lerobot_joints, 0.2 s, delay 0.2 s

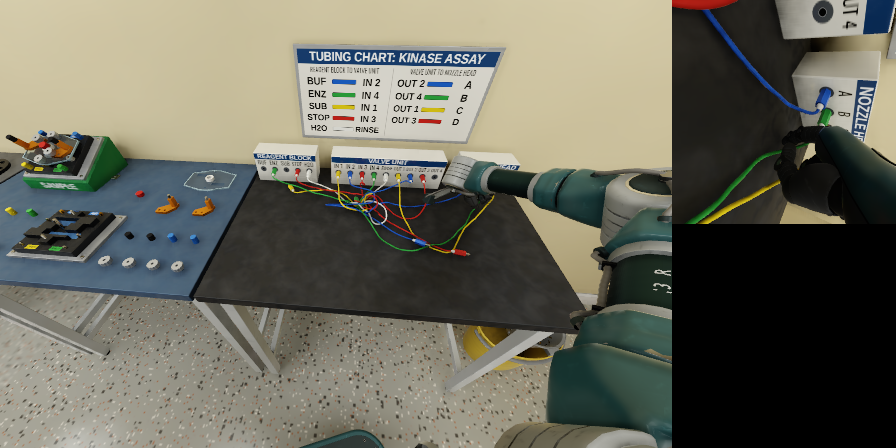R joints 98 61 -124 73 -132 71 -139, 545 -584 32, -43 -57 -70, 87 -48 -14, 0, tips 33 78 94, 29 110 122, 5 40 64, -10 37 59, -22 37 54. Torso joints 665. Base. Head -14 46. Camera 132 -25 537, 67 -17 -72, -24 -97 0
{"j1.pos": 97.7, "j2.pos": 60.6, "j3.pos": -124.3, "j4.pos": 73.2, "j5.pos": -131.7, "j6.pos": 70.9, "j7.pos": -139.2, "grip.pos": 0, "thumb_x.pos": 33.0, "thumb_y.pos": 78.5, "thumb_z.pos": 94.0, "index_x.pos": 28.6, "index_y.pos": 109.7, "index_z.pos": 121.7, "middle_x.pos": 5.5, "middle_y.pos": 40.1, "middle_z.pos": 64.2, "ring_x.pos": -10.3, "ring_y.pos": 37.3, "ring_z.pos": 58.7, "little_x.pos": -22.3, "little_y.pos": 37.2, "little_z.pos": 54.3, "t1.pos": 664.6, "forward.pos": 0.0, "left.pos": 0.0, "turn_left.pos": 0.0, "pan.pos": -14.0, "tilt.pos": 46.0}

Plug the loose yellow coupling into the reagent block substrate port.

{"j1.pos": 98.1, "j2.pos": 61.5, "j3.pos": -124.3, "j4.pos": 73.3, "j5.pos": -132.0, "j6.pos": 70.6, "j7.pos": -140.0, "grip.pos": 0, "thumb_x.pos": 33.0, "thumb_y.pos": 78.7, "thumb_z.pos": 94.5, "index_x.pos": 28.6, "index_y.pos": 109.6, "index_z.pos": 121.7, "middle_x.pos": 5.5, "middle_y.pos": 40.1, "middle_z.pos": 64.3, "ring_x.pos": -10.4, "ring_y.pos": 37.6, "ring_z.pos": 59.3, "little_x.pos": -22.0, "little_y.pos": 37.3, "little_z.pos": 54.1, "t1.pos": 664.6, "forward.pos": 0.2, "left.pos": -0.1, "turn_left.pos": 0.0, "pan.pos": -14.2, "tilt.pos": 46.0}
